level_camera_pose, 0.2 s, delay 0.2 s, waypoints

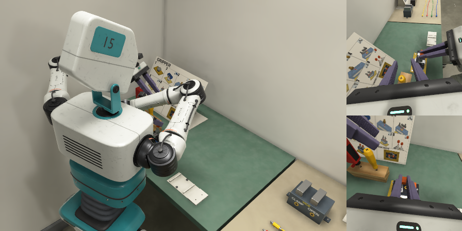R -33 906 1188, 53 67 52, 71 -1 -70, 16. L -58 817 1305, 63 71 -31, -44 0 -90, 48. Base. Camera 1068, 2 59 81, 100 -4 0
R492726547553567552571499430016 L486704576563571469456500410048 B500500500

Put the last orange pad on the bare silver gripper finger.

R490728548553567553571499430000
